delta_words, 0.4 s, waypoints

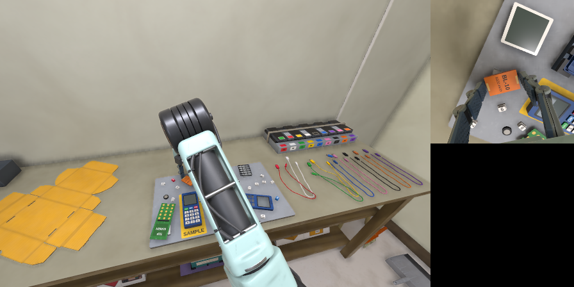R -135 620 588, 0 100 0, 83 0 -56, 70. Base. Camera 659, 0 57 82, 100 0 0

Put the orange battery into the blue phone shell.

R right 1 up 1 near 1 ccw 1 close 12
